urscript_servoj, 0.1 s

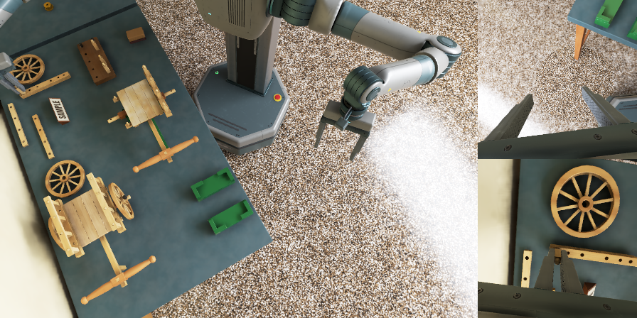R joints 88 61 -92 56 -89 86 -59, 640 -661 48, 0 0 -100, -81 59 0, 12. L joints 113 91 -90 128 89 -100 36, 430 519 220, 28 11 -95, 1 -99 -11, 100. Torso joints 625. Base. Camera 853 395 1136, -28 -14 -95, -43 90 0
servoj([1.5312, 1.0614, -1.6088, 0.9696, -1.5471, 1.4979, -1.0377]) # right
rq_move(232) # right
servoj([1.9774, 1.5848, -1.5647, 2.2384, 1.5590, -1.7424, 0.6280]) # left
rq_move(56) # left
set_torso([0.625])
set_base([0.000, 0.000, 0.0000])

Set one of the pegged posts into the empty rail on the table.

servoj([1.5295, 1.0602, -1.6096, 0.9663, -1.5464, 1.4967, -1.0398]) # right
rq_move(204) # right
set_base([0.000, 0.000, -0.0001])
